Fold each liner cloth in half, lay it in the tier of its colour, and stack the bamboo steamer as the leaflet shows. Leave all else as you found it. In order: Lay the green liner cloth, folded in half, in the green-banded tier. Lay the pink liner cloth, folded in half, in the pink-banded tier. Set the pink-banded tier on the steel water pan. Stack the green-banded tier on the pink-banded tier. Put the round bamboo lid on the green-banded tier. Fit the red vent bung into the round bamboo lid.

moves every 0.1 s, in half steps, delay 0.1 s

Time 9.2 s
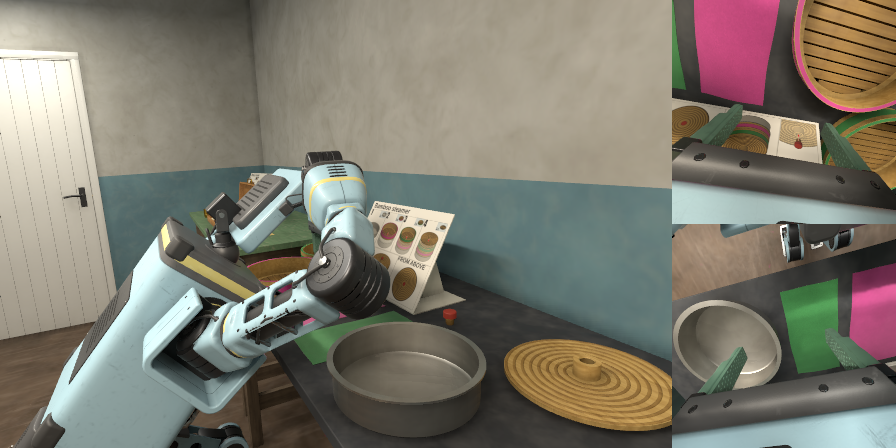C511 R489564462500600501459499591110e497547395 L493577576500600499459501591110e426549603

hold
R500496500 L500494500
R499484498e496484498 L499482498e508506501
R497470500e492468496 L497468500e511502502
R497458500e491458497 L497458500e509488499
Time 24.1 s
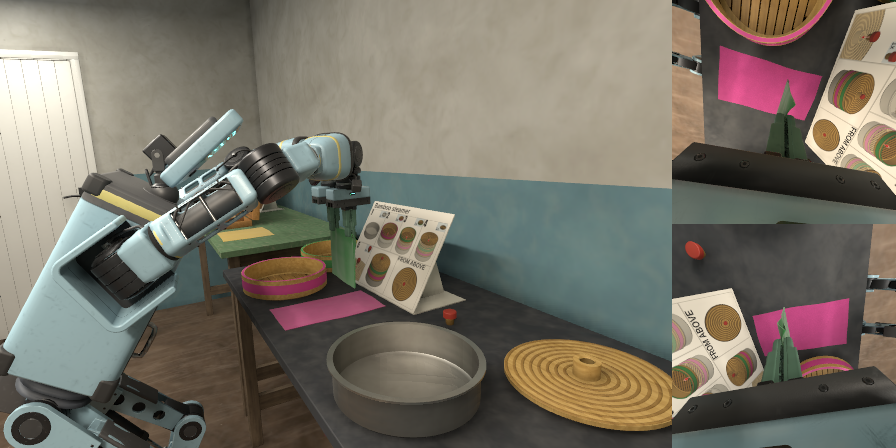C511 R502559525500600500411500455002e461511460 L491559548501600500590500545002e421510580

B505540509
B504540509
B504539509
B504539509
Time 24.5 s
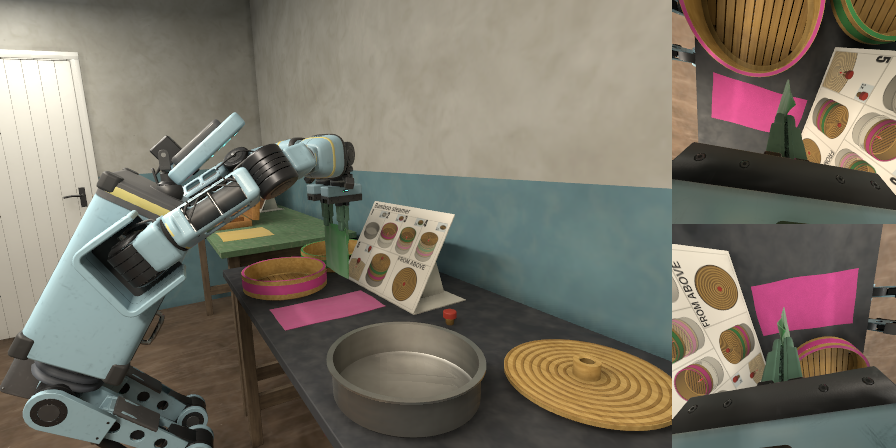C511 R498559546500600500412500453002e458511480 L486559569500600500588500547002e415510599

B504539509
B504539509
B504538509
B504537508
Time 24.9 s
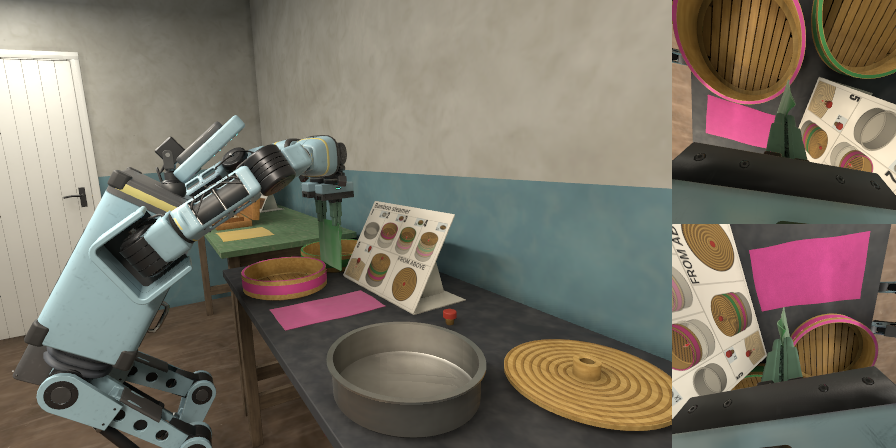C511 R493559566500600500413500451002e455511499 L481559589501600500587500549002e409510618

B504536508
B504534508
B504532507
B504530507
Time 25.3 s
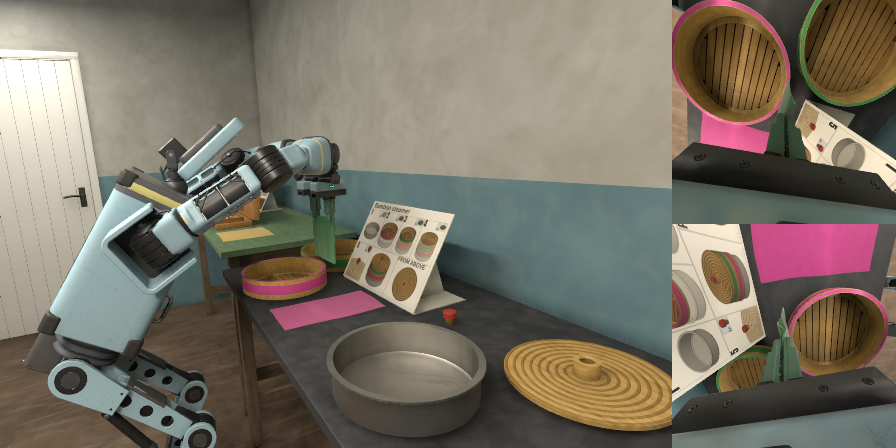C511 R488559585500600500414500448002e452511517 L475559608501600500586500551002e403510634

B503528506
B503526506
B502524505
B502521505
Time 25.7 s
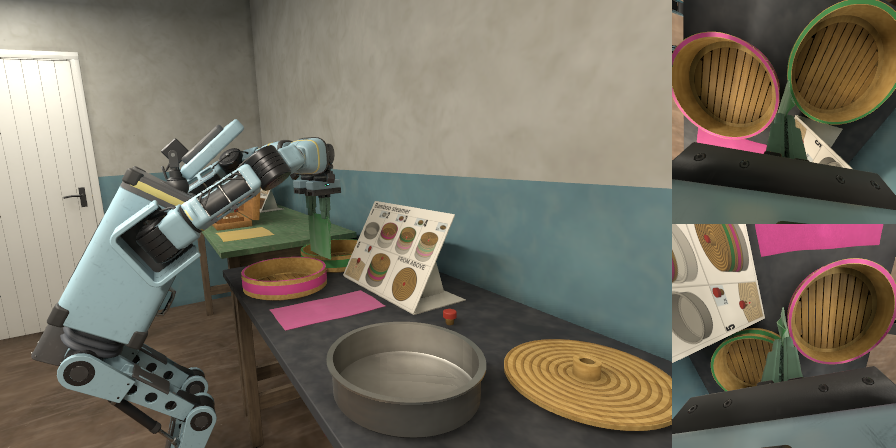C511 R484559600500600500415500447002e449511531 L470559622501600500585500553002e398510647

B502518504
B502515504
B502513503
B501510502
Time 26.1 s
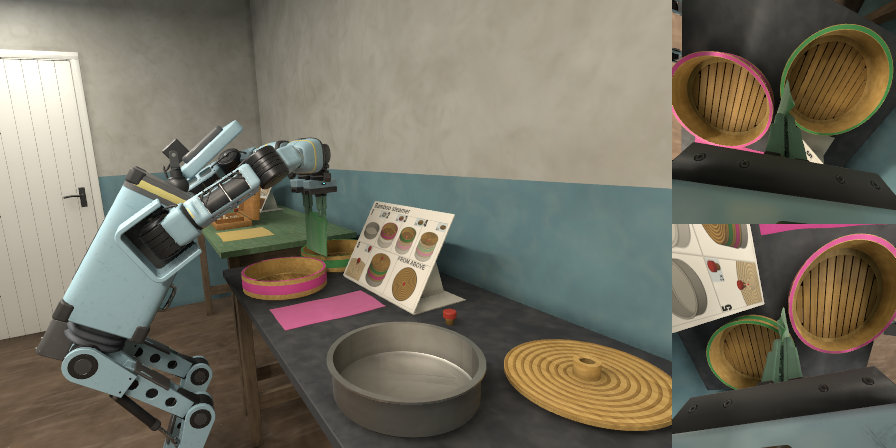C511 R481559610500600500416500446002e447511540 L467559632501600500584500554002e394510656

B501506501
B500503501
hold
hold
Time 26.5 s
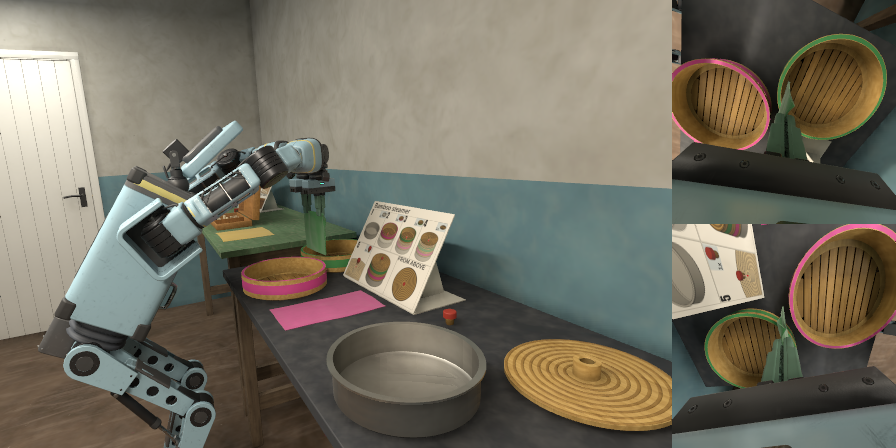C511 R479559613500600500416500445002e446511544 L466559636501600500584500555002e393510659

hold
hold
R496500512504502492500 L499500513504502492500
R494502526509506484500 L498500528509506484500
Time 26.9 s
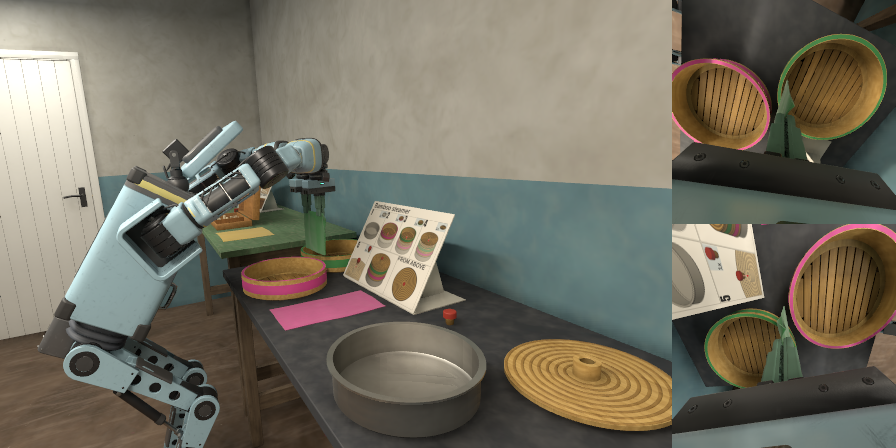C511 R479559613500600500416500445002e446511544 L466559636501600500584500555002e393510659

R489500540514508475500 L495500545513508476500
R485502549515510470500e492484496 L495502552517510471500e454480564
R485502552519510467500e493490500 L496502557519512467500e456496577
R488508552519510467500e490488507 L498506557519512467500e459510577
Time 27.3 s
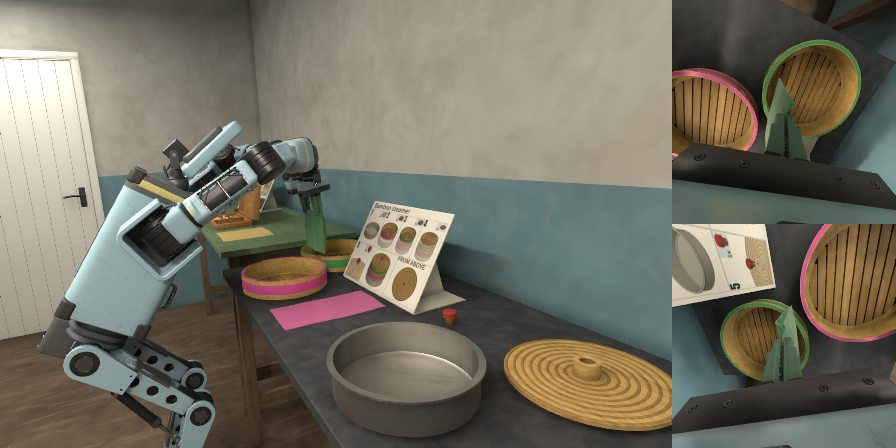C511 R477559621517598508415519451002e444508543 L465559644517598509585481549002e385505669

R488520550518510470500e492494513 L498520553515510470500e464518571
R489538544516510474500e501510516 L499538544513508474500e471528564
R496564529510506483500e511526516 L502562530510506483500e490540548
R506578515504502492500 L509578516504504492500
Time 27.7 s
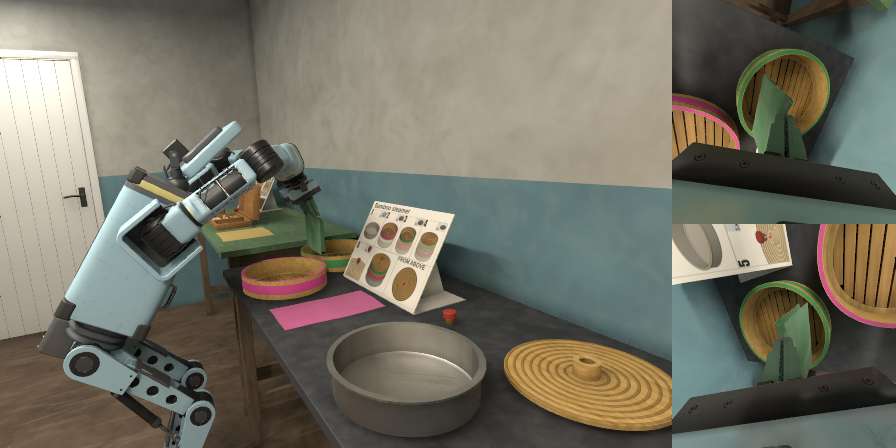C511 R475564631539590518419543462002e443507545 L464564655539590518581457539002e377509685

R528570512 L527570515
R545550520 L545550520
R554538526 L556538524
R555538527 L556540524
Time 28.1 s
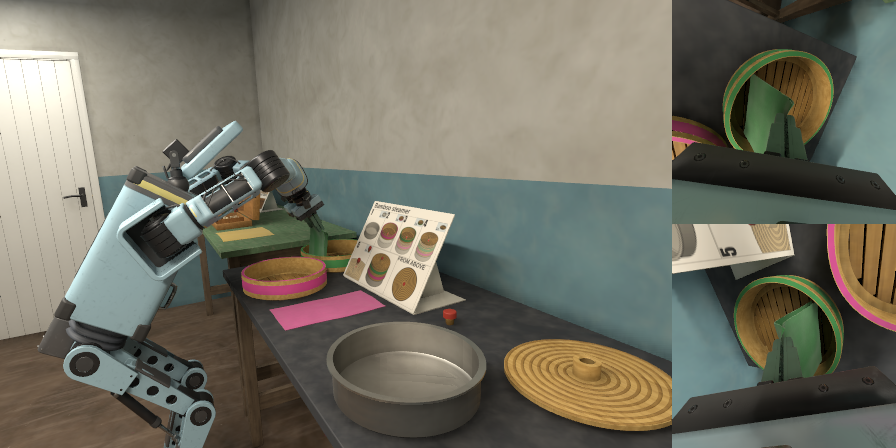C511 R480578635542588519420547463002e446515550 L470578659542588519580453537002e381518687

R554542526 L553544524
R550548523 L550546523
R548552523 L546550521
R544552521 L544554521
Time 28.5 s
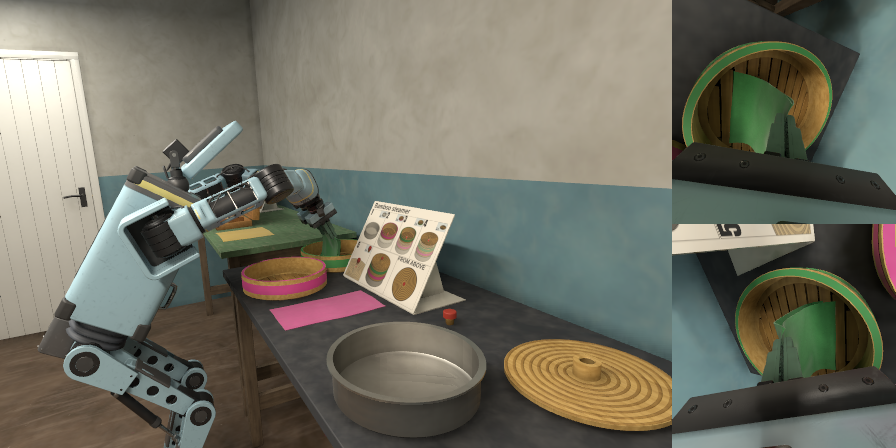C511 R492587641542589519419546463002e448525557 L482587665542589519581454537002e388527684

R541556520 L543558519
R540558519 L539558517
R533556516 L532554514
R526550513 L527550511
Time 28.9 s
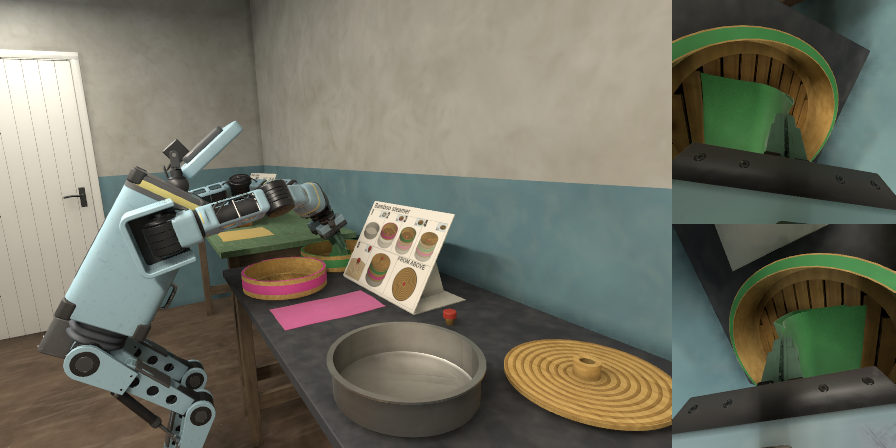C511 R501599645542589519419546463002e447538565 L491599669542589519581454537002e395537679

R518542509 L520542508
R515534507502500499526 L515534507500500500526
R508520504 L508520504
hold
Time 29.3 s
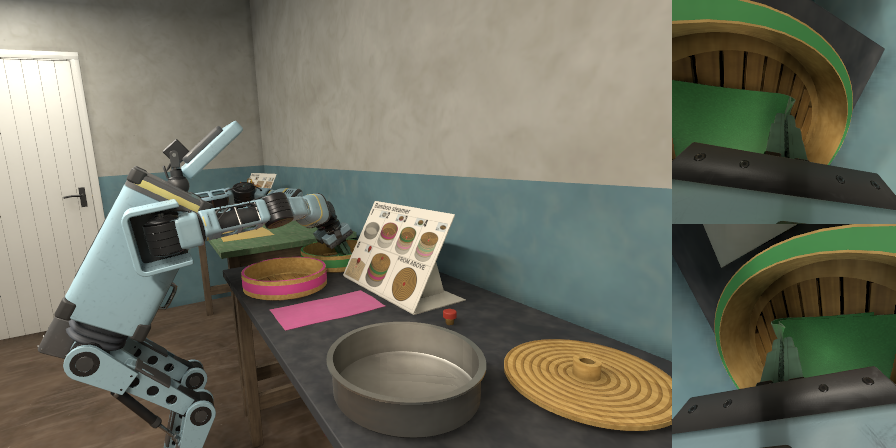C511 R505609647542588520420547463010e445547570 L495609671542589519581453537003e398545675

hold
hold
hold
R500504500 L500504500
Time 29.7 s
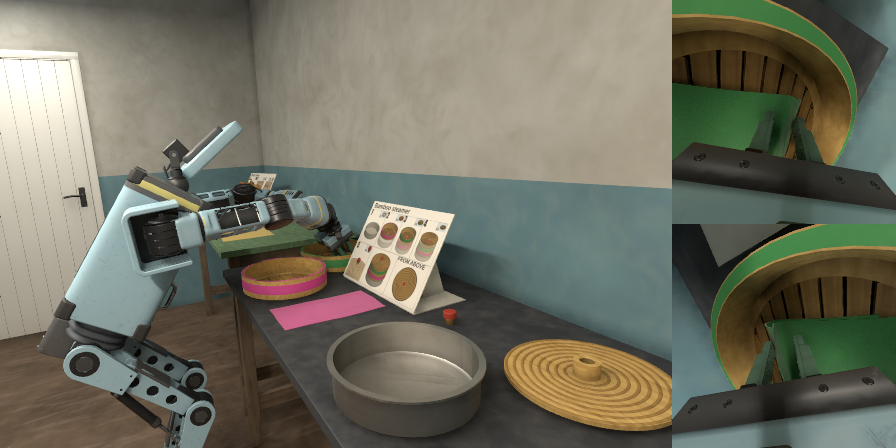C511 R506610647543588520420547463028e445547570 L496610671542589519581453537028e398546675

R499508498 L499508498
hold
hold
hold
R508504504 L508504504500500500500
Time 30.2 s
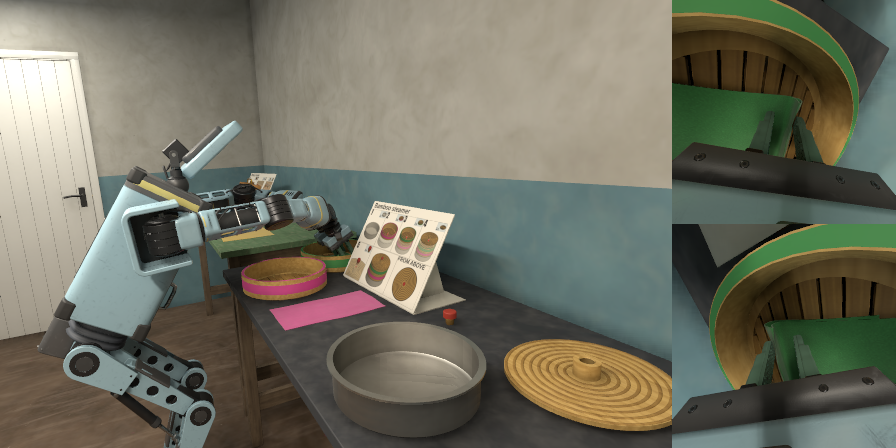C511 R506610647543588520420547464028e445548570 L495610671543588520580453537028e398546675

R516502509 L516502509
R521502512 L520502508
R520502511 L520502508
R511502505
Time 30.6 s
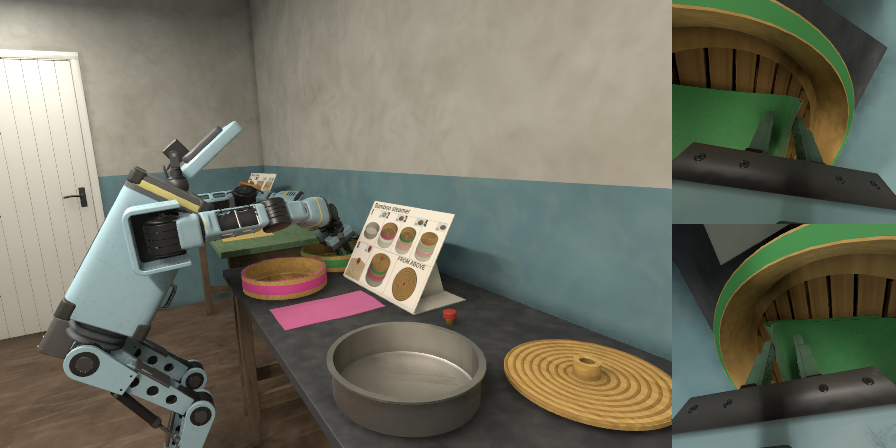C511 R508610649543588520420547463028e442551574 L498610672542588519580453537028e400548672

hold
hold
R497480500 L499480498
R496454498500500500504 L496454498500500500504
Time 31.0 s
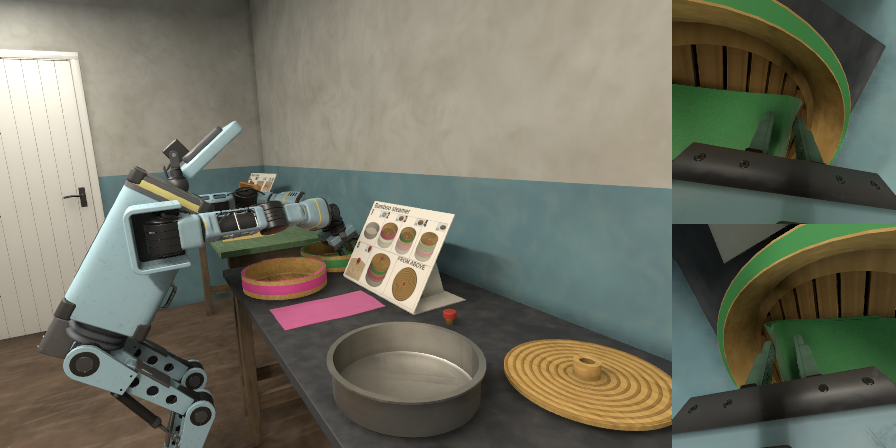C511 R510610649543588520420547463028e440553577 L499610673542588520580453537028e401549670

R492424496 L491424497
R484410491498500501506 L483410490
R475412474496498505500 L470412477496496505500e484436511
R463428457492494513500 L457430459492494513504e488440501
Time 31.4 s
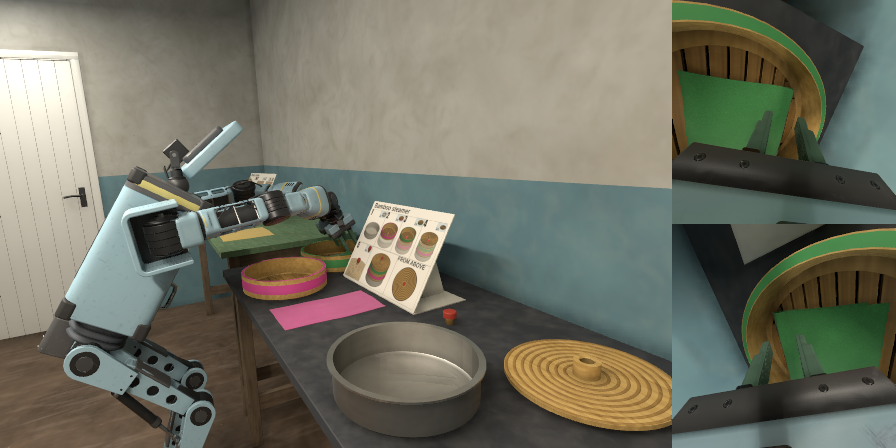C511 R508596648542588519420547463034e443543573 L497596672543588520580453537032e398540673

R454458437488492521500 L443460440489492520500e492456499
R446488423485492527504 L433488425487492526500
R442506416485490530500e526468428 L428504421485490530500
R442508416485490530500e522478431 L428508418483488529503
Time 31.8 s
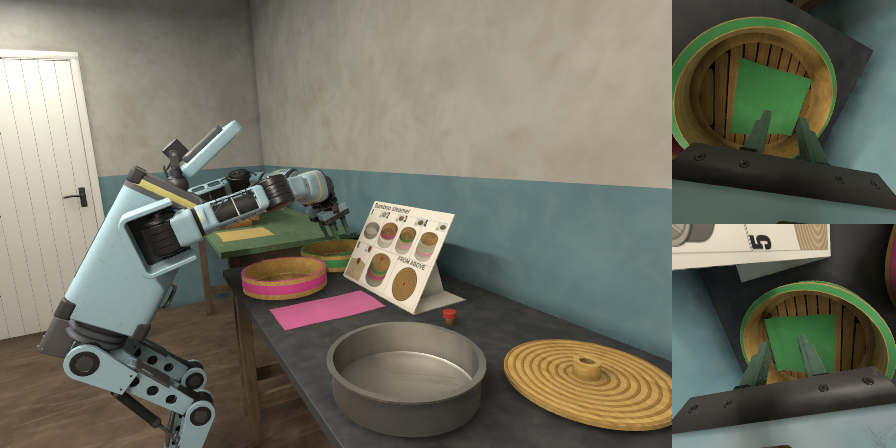C511 R498586636530594514416533456038e449531559 L486586660530594515584467544036e396530674

R442508416483490529500e520488437 L430510420483490529500
R446508423483490529500 L433508425485490527500
R457506438487492524500 L446508440489492522500
R469504456491496516500 L463504457491494516500
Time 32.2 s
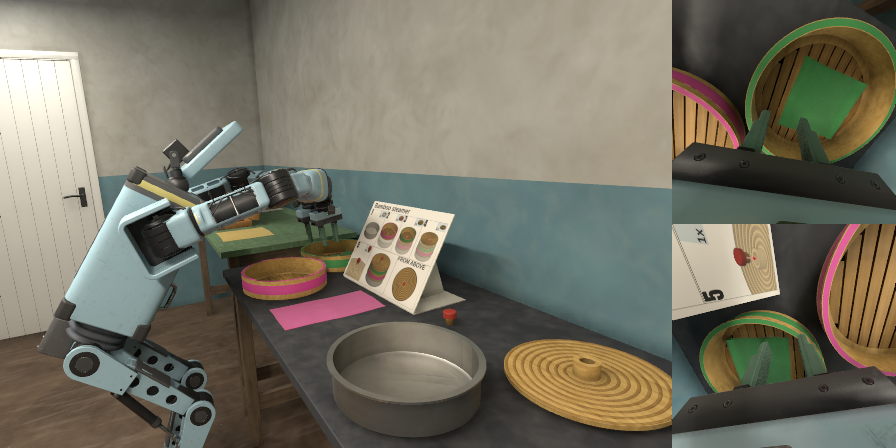C511 R486587619509599505416510447038e453527545 L471588643509599505584490553039e396529672

R482504474492496510500 L477504474494496509500
R488504486 L487504485496498505500
R494502495498500504500
hold
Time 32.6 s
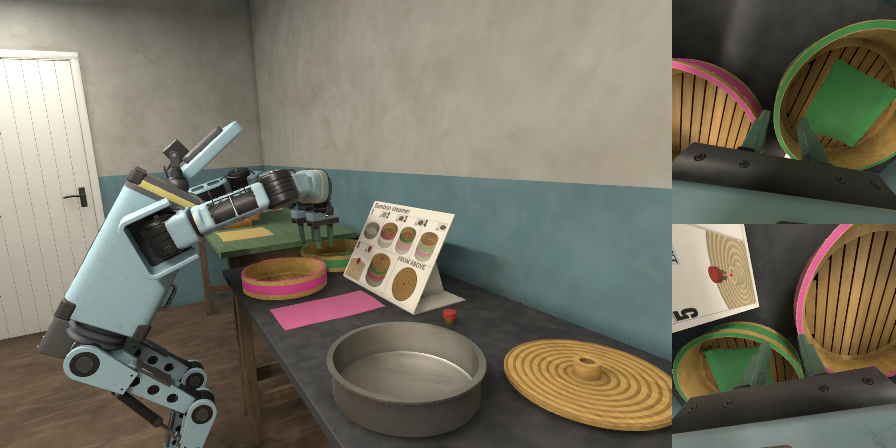C511 R481588612501600500417501444038e454527540 L465588636501600501583499556039e396529671

hold
L500500500
hold
B499497499
B498493497
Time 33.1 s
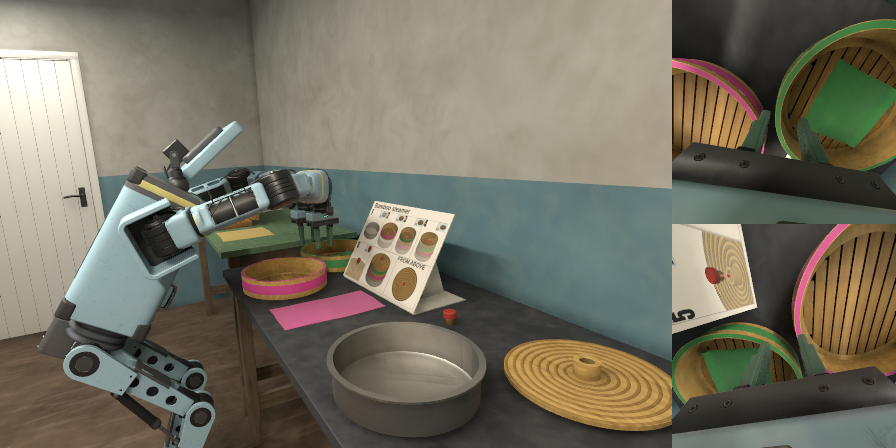C511 R481588612500600499417500445038e454527540 L465589636501600500583499556039e396529671

B497488495
B495484493
B494479492
B493475490
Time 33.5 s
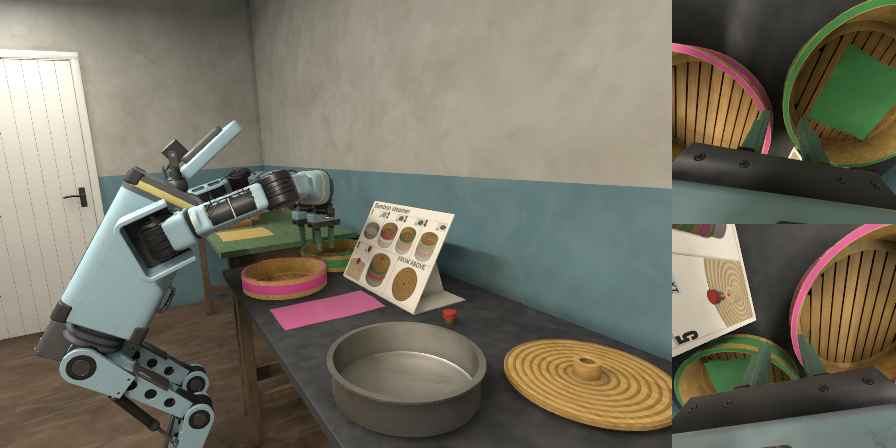C511 R483588604500600499416499446038e454527534 L467589628501600500584499554039e398529666

B492471489
B491469487
B490466486
B489465486
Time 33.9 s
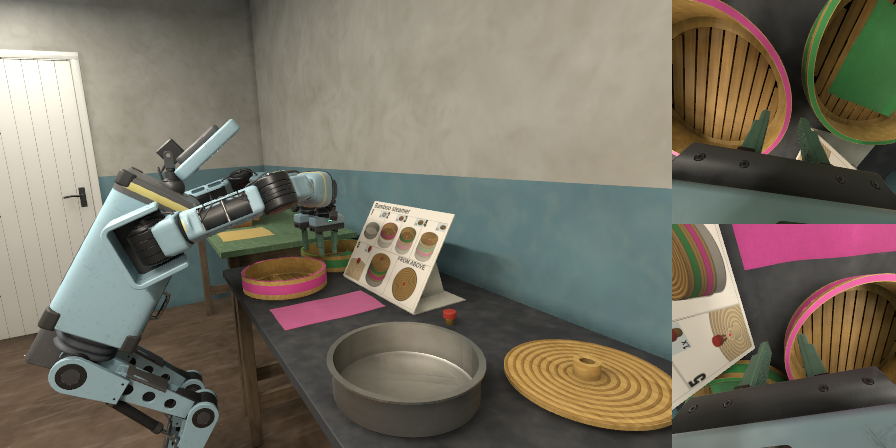C511 R486588585500600499414500449038e455527517 L471589610501600500586499551039e403529651

B489463485
B489463485
B489463485
B490463485
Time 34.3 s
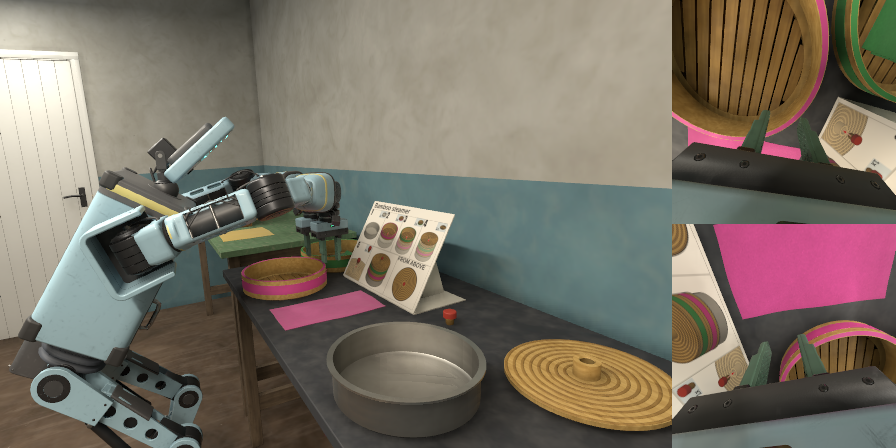C511 R488588562500600500412500453038e455527496 L474589587501600500588499548039e409529632

R500500500 B490465485
B490467487
B491470488
B492473489
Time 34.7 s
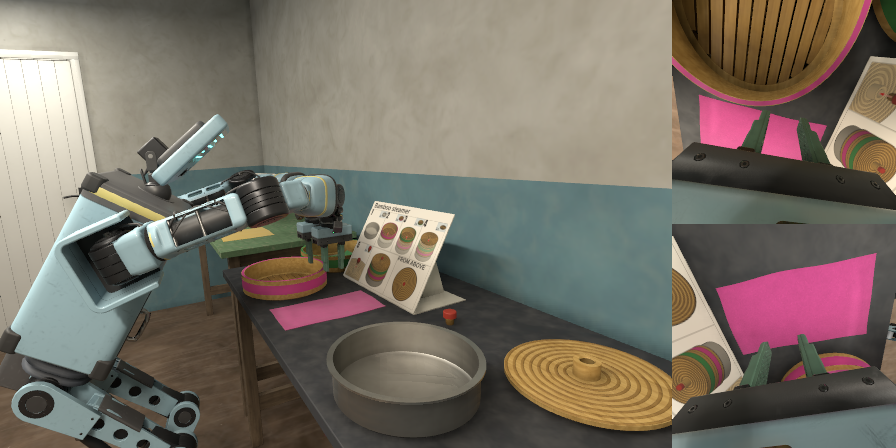C511 R490588539500600500410500457038e453527475 L477589566501600500590499544039e414529612

B494477490
B495480492
B496485494
B497490496
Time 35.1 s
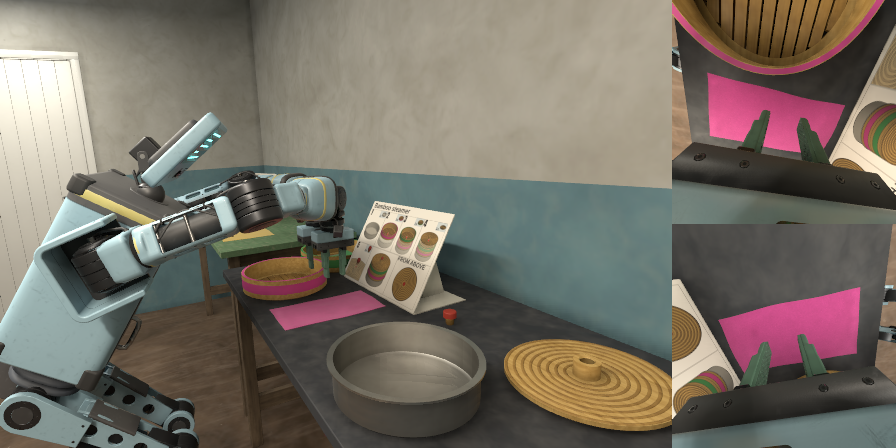C511 R490588525500600500409500460038e452527460 L478589552501600500591499541039e417529599

B498495498
hold
hold
hold
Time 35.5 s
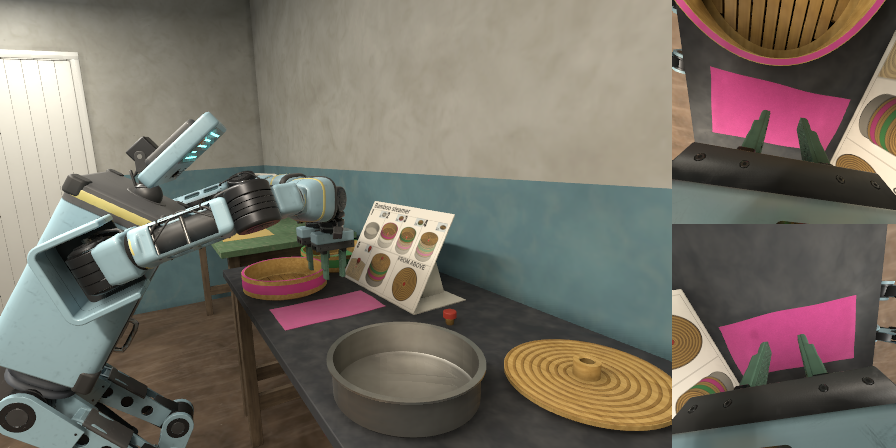C511 R490588522500600500408500460038e451527456 L478589549501600500591499541039e417529596

hold
hold
R498520501 L500518500
R498542501 L500540500500502500500
R497564500500502500500 L503564500
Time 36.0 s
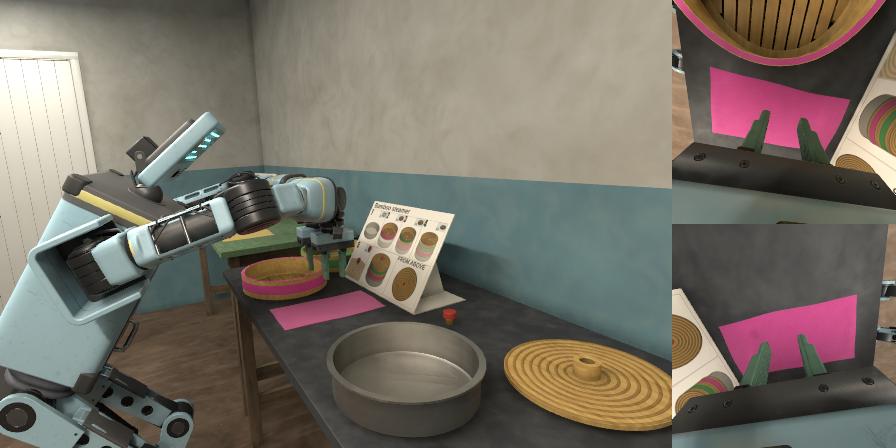C511 R490589523500600500408500460038e452528457 L478590549501600500591499541039e417530596

R497576500 L502576499498502501500
R496580501 L500578497498502501500
R497574500 L500570500500502500500
R497556500502500499500 L500556500
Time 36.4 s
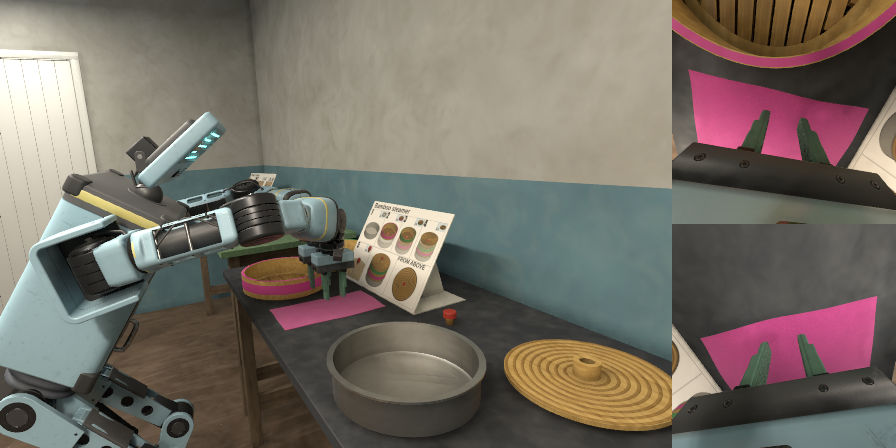C511 R490605523500600500408500461038e454535457 L479605549500600500592500539039e419538596

R500542500 L500542500
R500530500 L500530500
R500522500 L500522500
R500512500 L500512500
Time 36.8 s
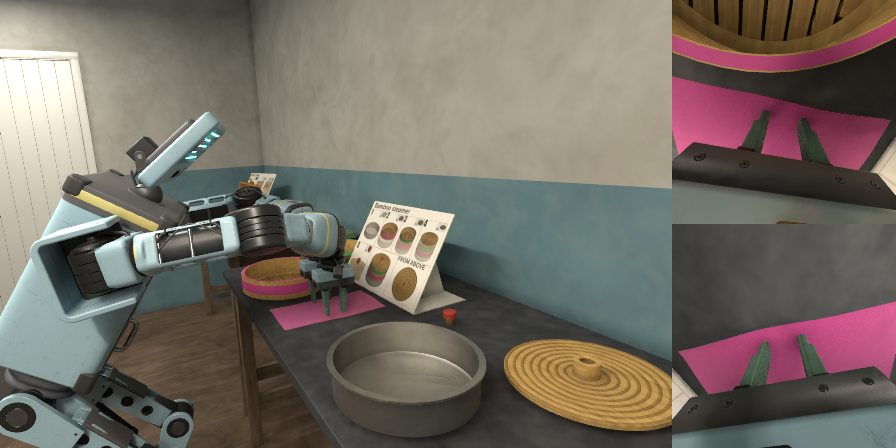C511 R489615523500600500408500461038e455540457 L479615549500600500592500539039e420543596

hold
hold
R500506500500500500490 L500504500500500500490
R500504500
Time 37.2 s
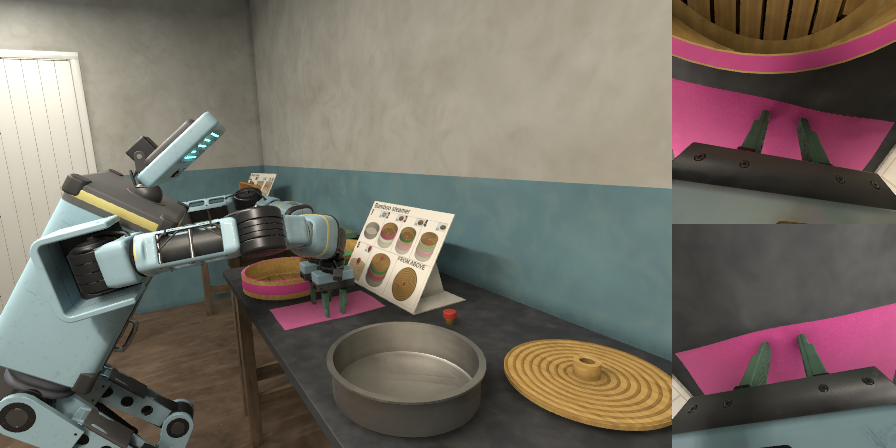C511 R489616523500600500408500461038e455540457 L479616549500600500592500539039e420543596

hold
hold
R503504500500500500490 L501504502500500500490
L501506502500500500490
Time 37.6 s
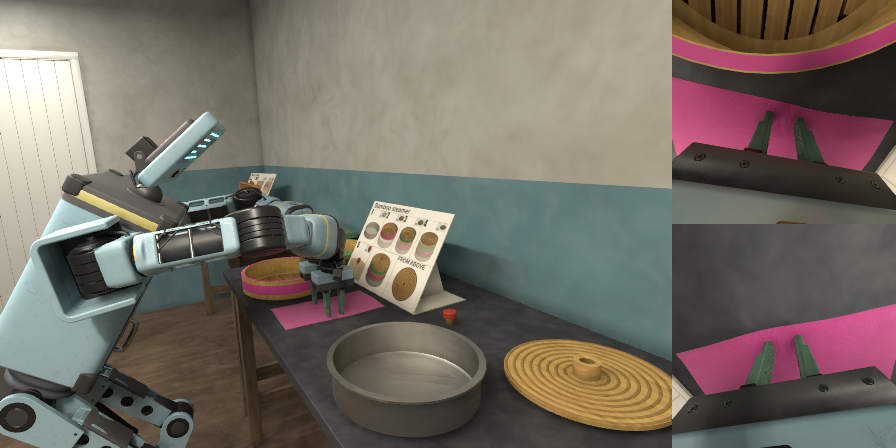C511 R489616523500600500408500461029e455540457 L478616549500600500592500539030e420543596

R500504500500500500497 L501506502500500500497
hold
hold
hold
R502504499501500502491 L501504502500500500491
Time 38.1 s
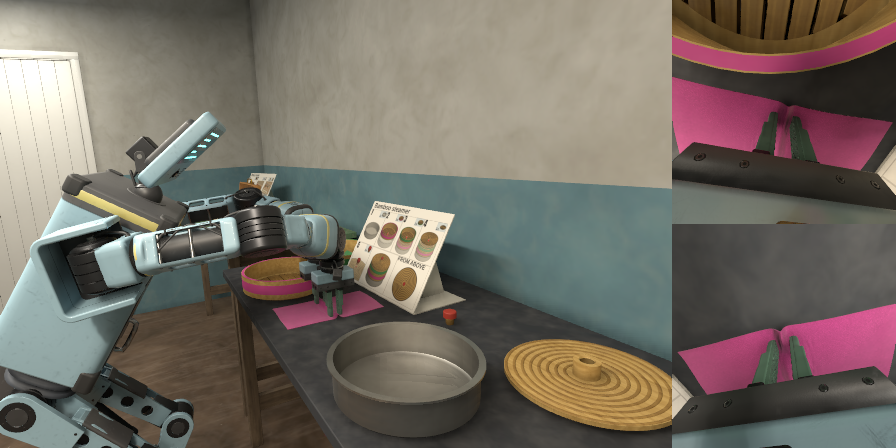C511 R489616523501600500408501461017e455540457 L478616549500600500592500539018e420543596

hold
L501504502500500500497
R502504499
L501504502501500502505
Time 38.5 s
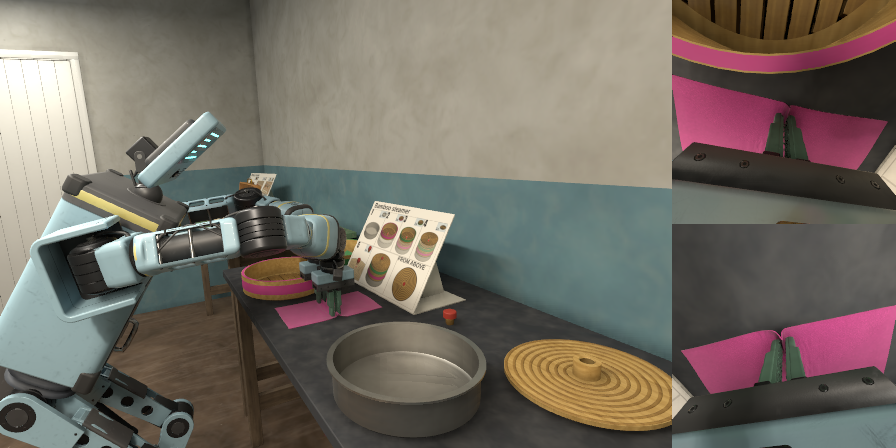C511 R489616523500600501408500461007e455541457 L479616549500600500592500539004e420543596

hold
R502504499498500501495 L501504502500500500495
R502502499 L500502503
R502498499 L498498501
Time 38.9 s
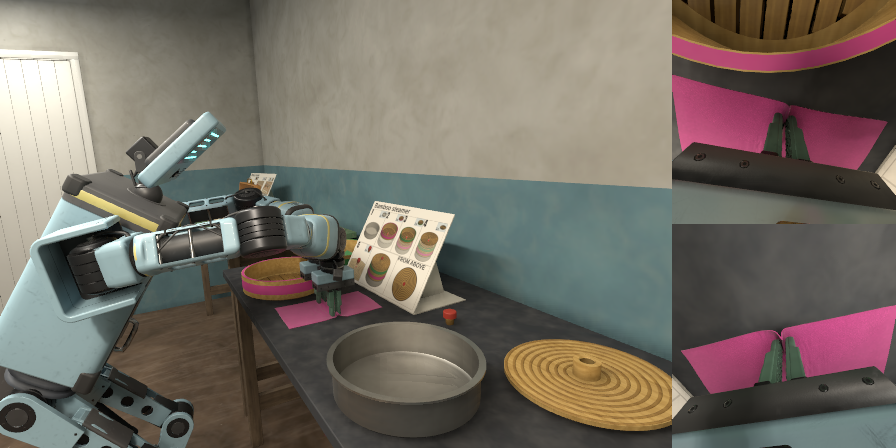C511 R489616523500600500408500461007e455541457 L479616549500600500592500539002e420544595

R502494499 L500494500
R502492499 L501492502
R500496500
hold
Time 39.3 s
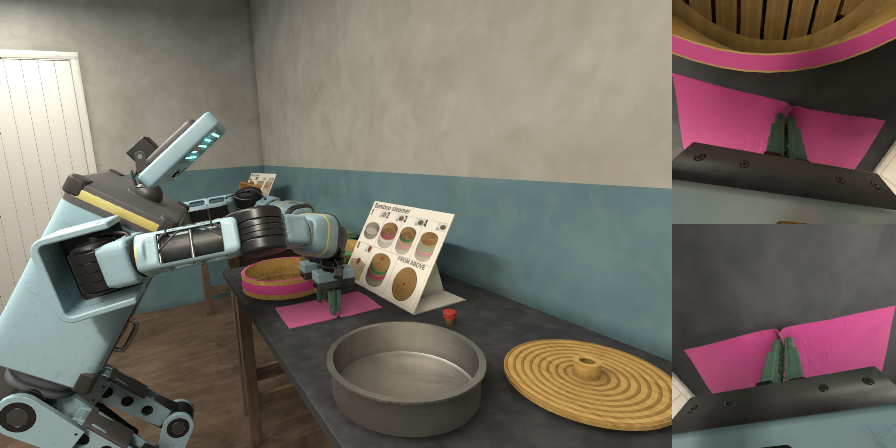C511 R490615523500600500408500461002e455540457 L479615549500600500592500539002e420543596

hold
hold
hold
R500474500 L500474500
R500444500 L500446500
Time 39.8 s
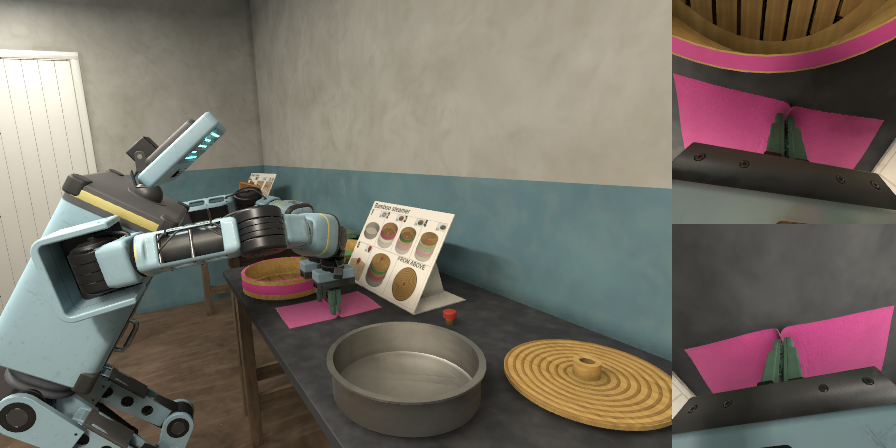C511 R489615523499600500408499461002e455540457 L479614549500600500592500539002e420543596

R500418500 L500420500
R500408500 L497408500
R500402500e486448498 L500402500
R500400500 L500402500
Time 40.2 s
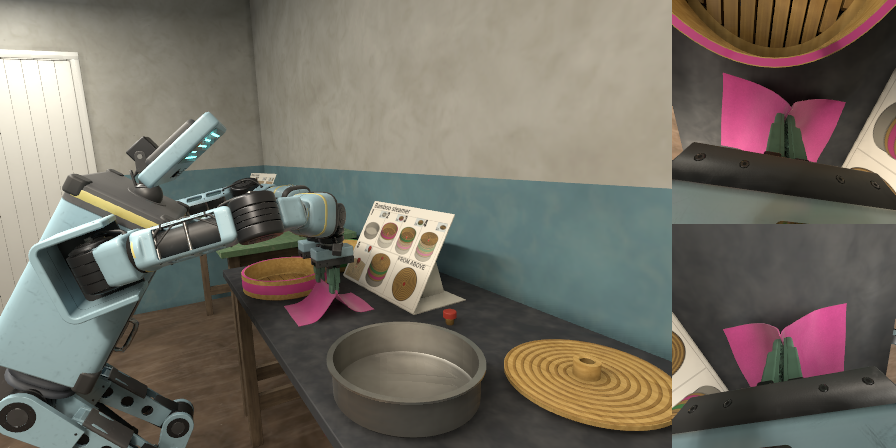C511 R489597523500600500408500461002e453533456 L479596549500600500592500539002e419535596

R500400500499500498500 L500402500
R500402500 L500400500
R500402500 L502402499
R501404502 L502404499
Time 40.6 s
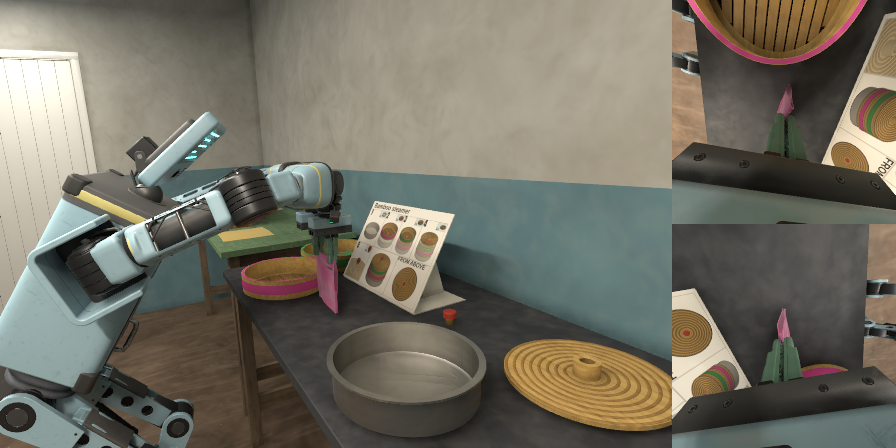C511 R489575523500600500408500461002e450522456 L479575549500600500592500539002e416525594

R500420500 L499420498
R500442500 L500442500
R500468500 L500470500
hold
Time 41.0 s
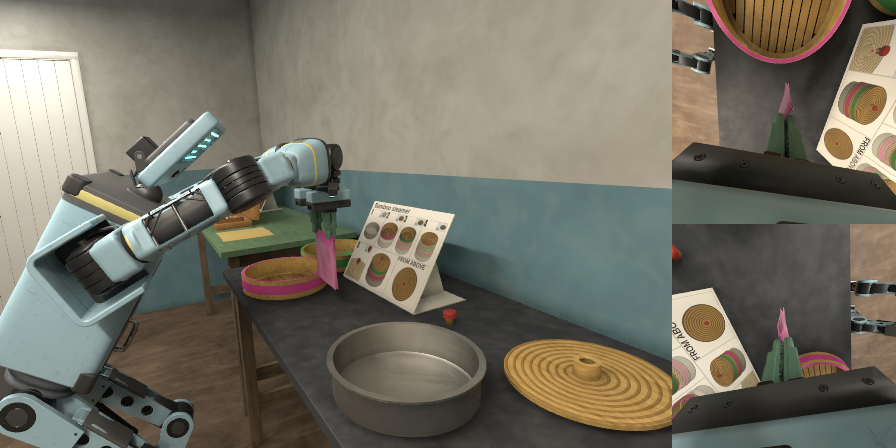C511 R489559523500600500408500461002e447516459 L479559549500600500592500539002e415518590

hold
hold
hold
hold
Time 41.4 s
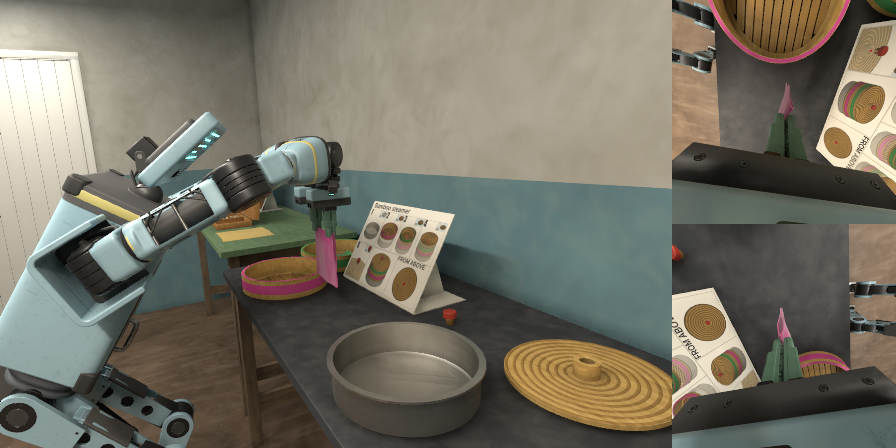C511 R489559523500600500408500461002e447515459 L479559549500600500592500539002e414518589

B498503502
B495509507
B490517513
L496498505500500500500 B486524519
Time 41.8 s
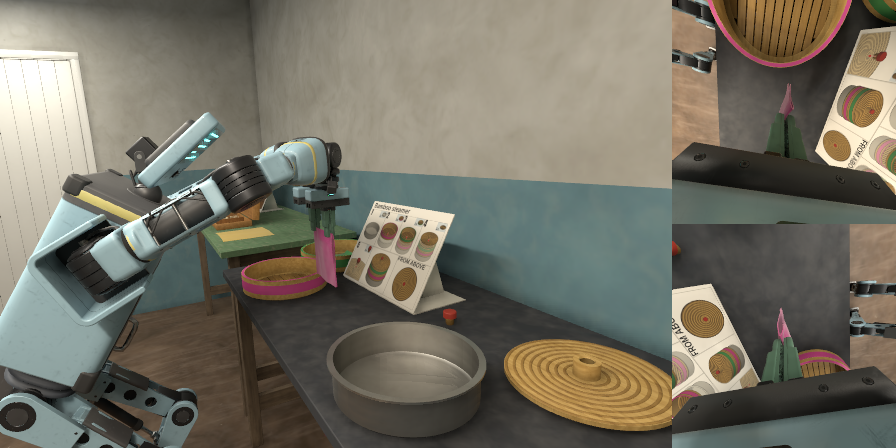C511 R488559526500600500408500460002e446515462 L476559552500600500592500540002e412518591

B482529523
B480531525
B480532526
B480531525
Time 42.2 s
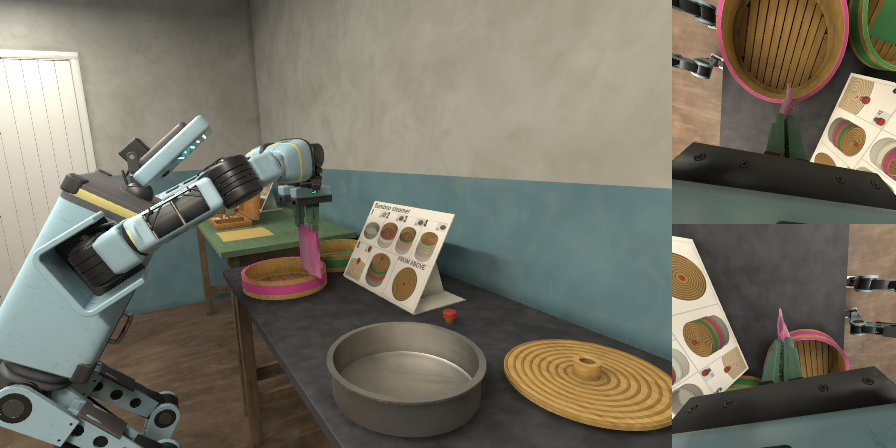C511 R475559547500600500411500454002e439515478 L462559572500600500589500546002e397518605

B482529523
B485525520
B489519515
B493511510
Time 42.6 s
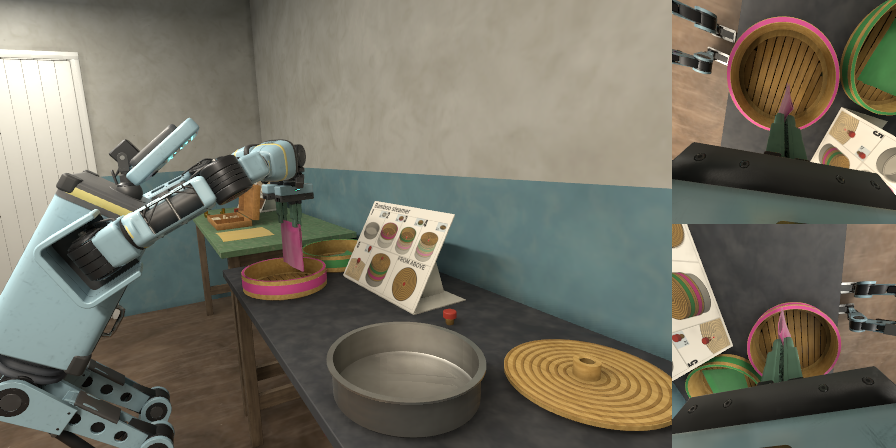C511 R461559566500600500415500448002e430515495 L447559590500600500585500552002e379518619

hold
hold
hold
hold
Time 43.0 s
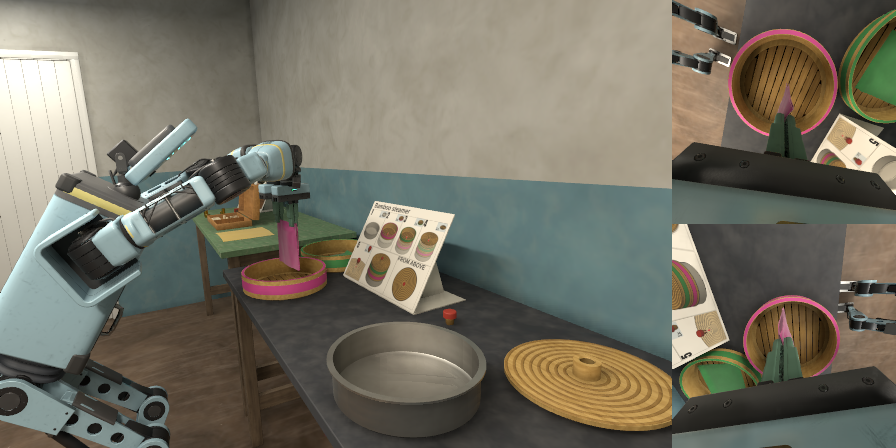C511 R460559568500600500415500447002e427515499 L445559592500600500585500553002e375518622

hold
hold
hold
hold
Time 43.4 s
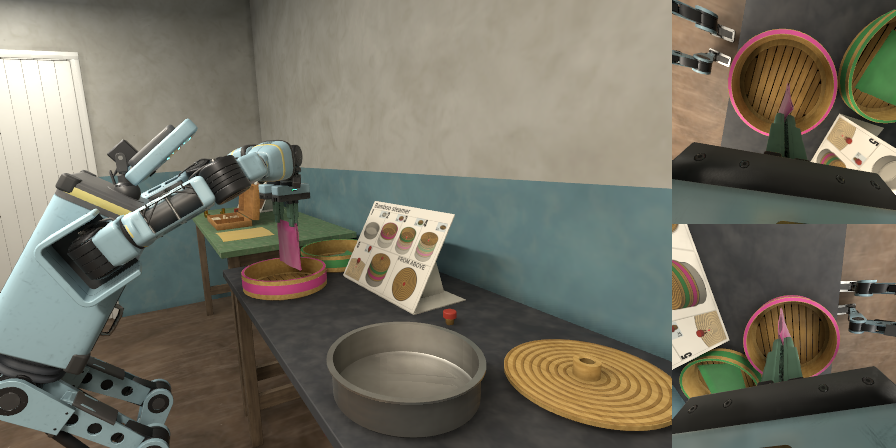C511 R459559568500600500415500447002e428515499 L445559593500600500585500553002e375518622

hold
hold
hold
hold
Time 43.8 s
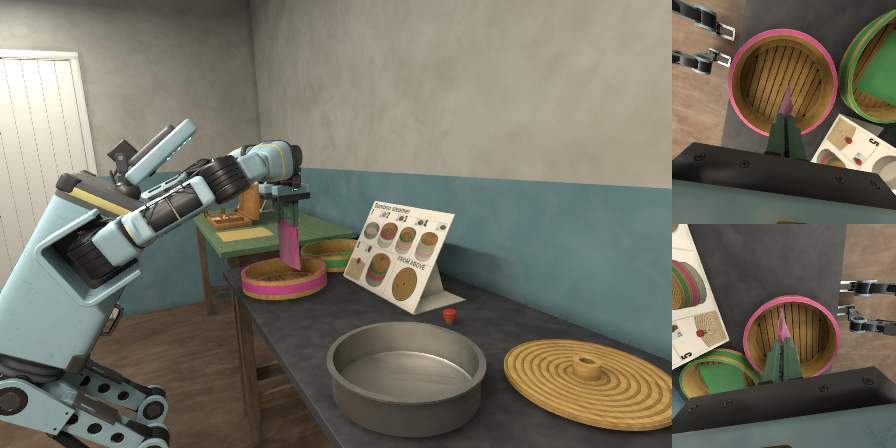C511 R459559568500600500415500447002e427515499 L445559593500600500585500553002e375518622

R476500500500504500500 L478500500500504500500
R446500499500506500500 L453500503500506500500
R418498498500510500500 L427498504500510500500
R403502497500512500500 L413500505500512500500
